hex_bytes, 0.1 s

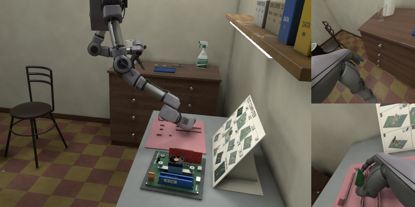R 204 666 1377, 9 56 82, 97 14 -20, 28, tips 13 15 124, 23 72 126, 5 44 64, -12 43 57, -28 39 52. L -115 574 2118, 38 92 7, 76 -27 -58, 96, tips 15 12 123, 26 -105 124, 5 -106 125, -16 -106 122, -40 -102 103. Base. Camera 713, 2 38 93, 100 -4 0

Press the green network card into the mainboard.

7F080280C800800800DD28008008008008008008008008007FF7F1814800800800800800800800800800000800800800800800800800800800800800800800800800800800800
